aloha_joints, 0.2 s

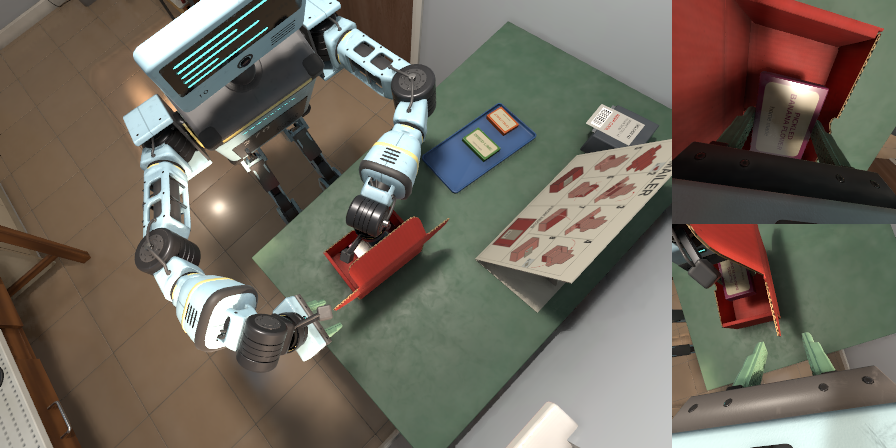R joints 131 24 -84 48 114 -93 -62, 663 -174 208, -1 44 -90, 100 0 -1, 50. L joints 127 10 -94 74 97 -89 -26, 567 18 87, 0 0 -100, -100 -2 0, 75. Torso joints 367. Base. Camera 797 -93 966, -36 7 -93, 58 80 -16
[2.211, 0.173, -1.638, 1.284, 1.694, -1.558, -0.449, 0.68, 2.284, 0.421, -1.474, 0.840, 1.995, -1.620, -1.078, 0.45, 0.367, 0.000, 0.000, 0.000]

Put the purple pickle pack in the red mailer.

[2.167, 0.152, -1.668, 1.271, 1.664, -1.507, -0.438, 0.64, 2.284, 0.421, -1.473, 0.840, 1.995, -1.620, -1.079, 0.45, 0.367, 0.000, 0.000, 0.000]
